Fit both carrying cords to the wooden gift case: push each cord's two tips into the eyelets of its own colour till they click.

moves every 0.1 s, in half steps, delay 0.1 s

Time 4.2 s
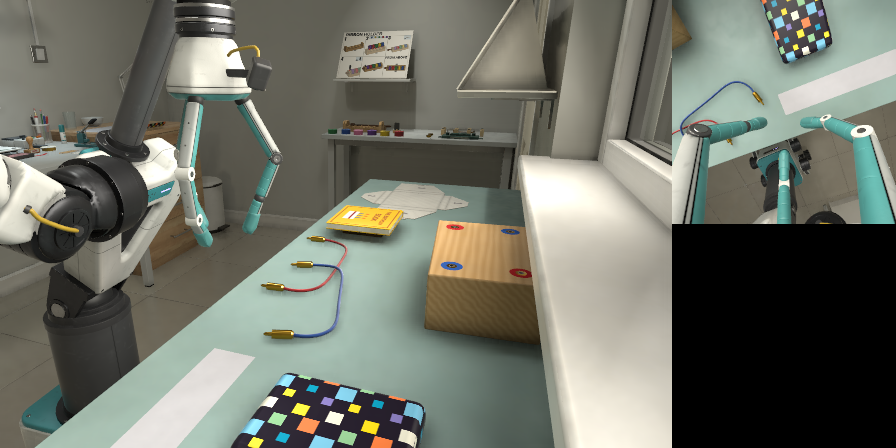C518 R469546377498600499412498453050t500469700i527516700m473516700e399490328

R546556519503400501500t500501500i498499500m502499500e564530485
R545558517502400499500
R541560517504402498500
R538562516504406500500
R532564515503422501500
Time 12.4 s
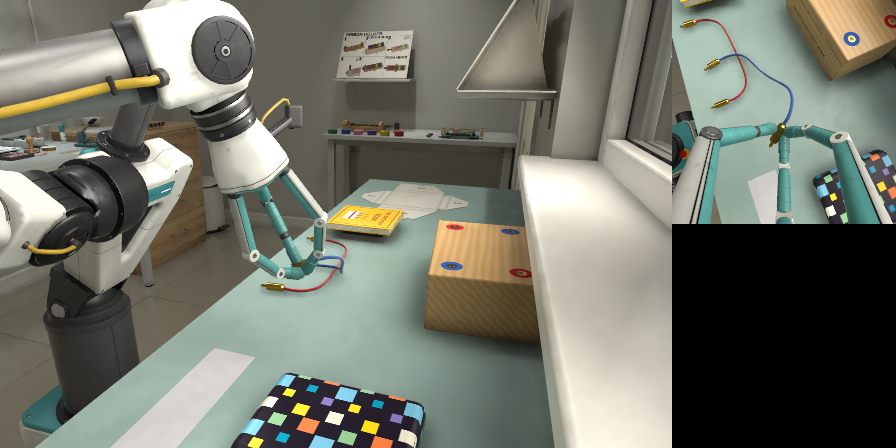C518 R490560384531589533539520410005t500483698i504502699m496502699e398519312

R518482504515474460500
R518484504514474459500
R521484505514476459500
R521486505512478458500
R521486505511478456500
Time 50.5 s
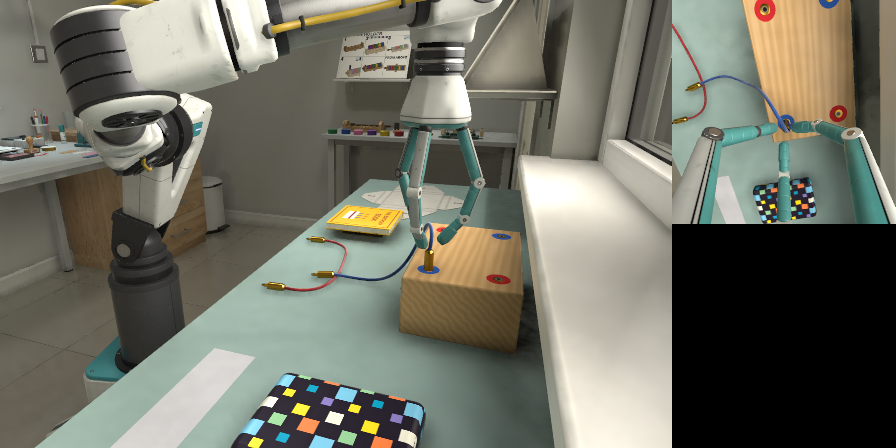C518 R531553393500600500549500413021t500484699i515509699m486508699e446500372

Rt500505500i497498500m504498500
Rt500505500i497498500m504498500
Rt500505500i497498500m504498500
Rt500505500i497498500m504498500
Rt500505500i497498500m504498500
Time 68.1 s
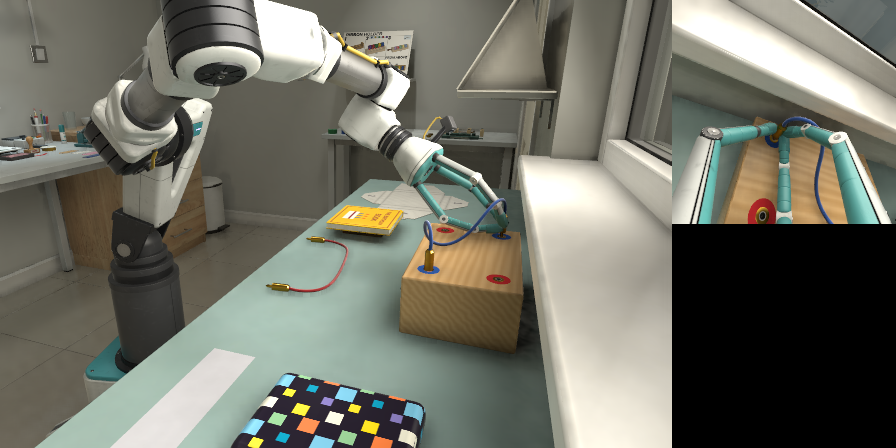C518 R566560425572552455447500415005t500483699i504502699m496503699e465490389

hold
hold
hold
R499502503t500513496i484491492m516491492
R501502506499500503500t500506498i496498496m504497496
R501498506506502508500t500499500i509505499m491505499
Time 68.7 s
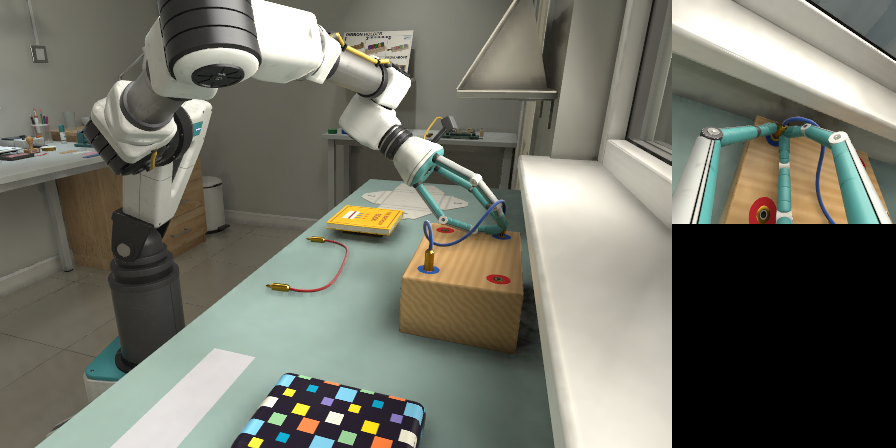C518 R566560425572553455447500415005t500483699i504502699m496503699e465491388

R502490504516504514500t500496501i513508501m486507501
R503482501526506520500i513507501m487507502
R502478499531508524500i507504501m487505502
R504476500534508525500i502501500m491503501
R504476500534508527500i499499500m493502501
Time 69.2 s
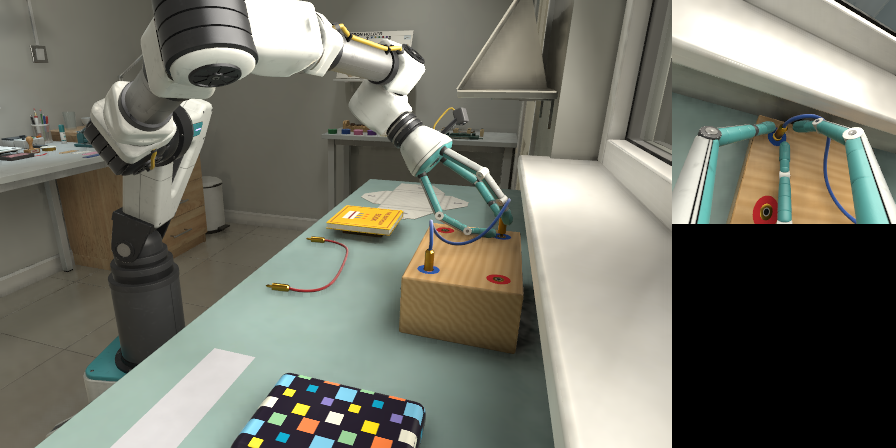C518 R566559425565565460444504417028t500479699i518511699m484510699e464490387

R504476500533508528500m498501501
R506476499533510528500m503499500e510520497
R506476499531510529500
R506478499531512529500
R506480499529512530500m502499500
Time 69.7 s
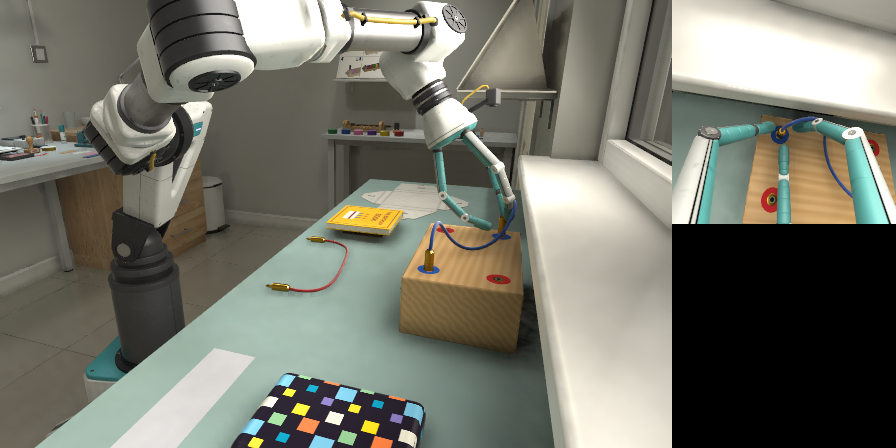C518 R566556426546585475436512424029t500479699i517510699m481511700e465493387

R505478502529512530500
R505482502526512527500
R504484500524510524500
R501488502515506515500
hold
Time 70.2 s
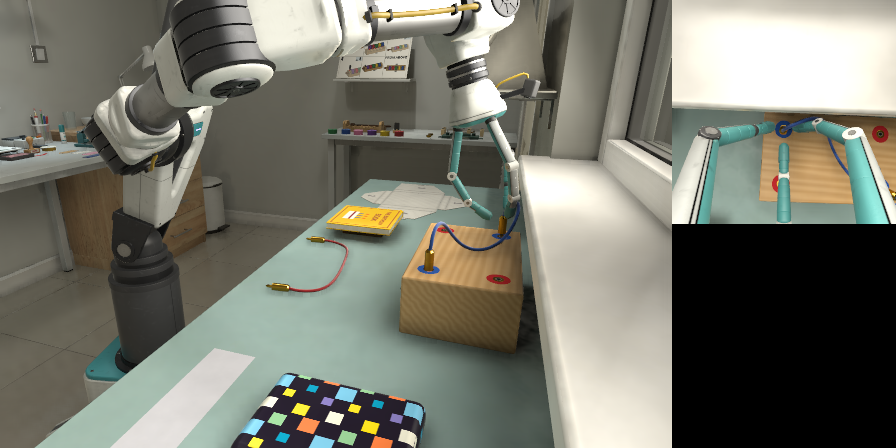C518 R566554426527596490428513432028t500479699i517510699m483510700e469494390

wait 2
R498496501
hold
Rt500502499i497499499m504498499
R500496500t500511497i487492496m514492495
R503496501t500502500i497498500m504498499
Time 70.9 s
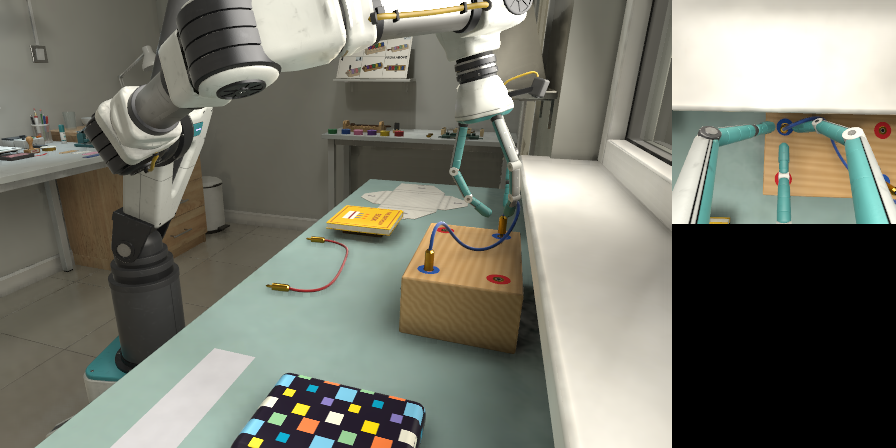C518 R566553426525597492427513433024t500481699i515509699m485509699e470494391

R504496500t500510498i488493496m512493496
R504496500t500495502i507504503m492505503
Ri507504502
Ri509505503
hold
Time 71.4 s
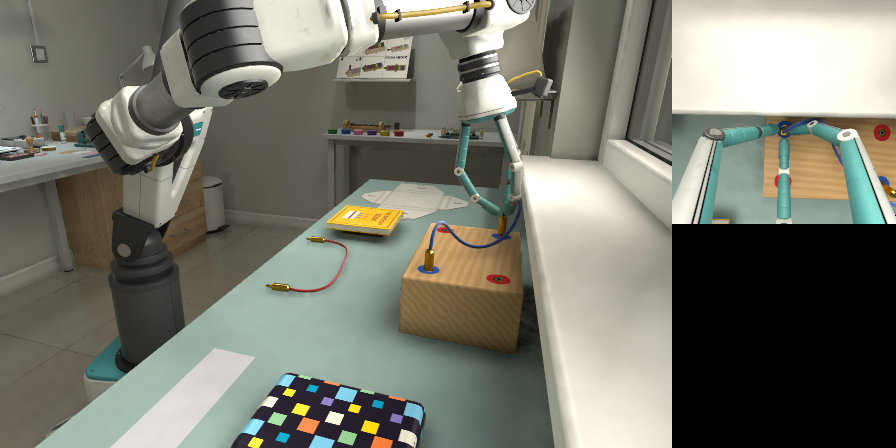C518 R567553426525597492427513433022t500482699i514508699m485509699e470494391

Ri501500500
hold
Rt500509500i492495500m506496500
Ri490495499
Rt500510500i490494499m505497500
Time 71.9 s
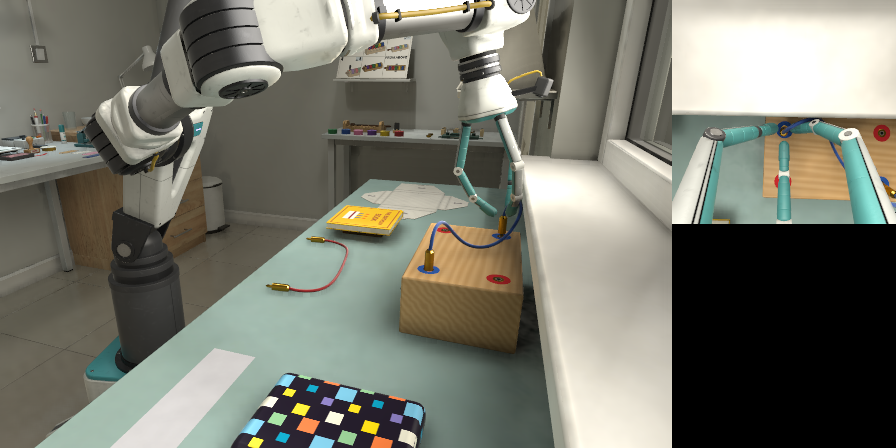C518 R568553426525597492427513433015t500487700i512507700m487507700e470494391

Rt500507499i493496498
hold
hold
hold
hold
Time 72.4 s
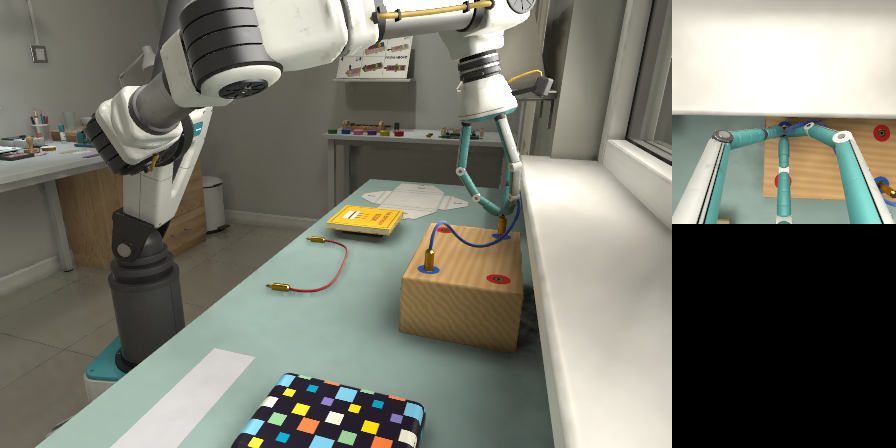C518 R568553426525597492427513433006t500492700i507505699m490506700e470494391

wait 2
R497502504
R497508504
R496514502
R498518501
R498518501
R498520501m501500500
